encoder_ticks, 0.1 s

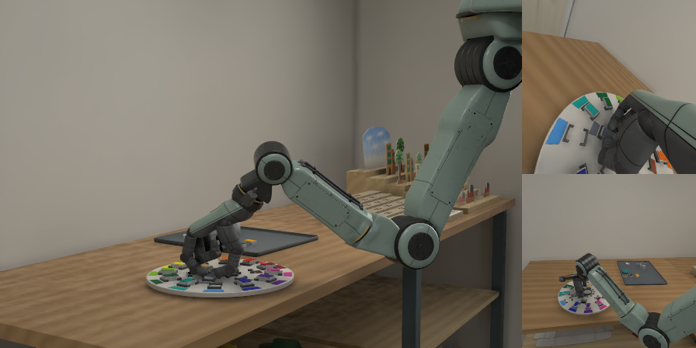R joints -53 21 105 -22 -96 30, 483 435 17, 0 0 -100, 97 26 0, 5, tips 22 38 129, 24 71 131, 8 54 76, -13 52 67. Torso joints 544. Base. Camera -444 1566 364, 58 -81 -10, -82 -58 0
1445,2292,3246,1800,961,2387,5,22,38,129,24,71,131,8,54,76,-13,52,67,544,0,0,2048

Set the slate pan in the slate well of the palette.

1445,2291,3246,1800,961,2387,9,22,35,129,24,75,131,8,54,78,-13,51,70,544,0,0,2048
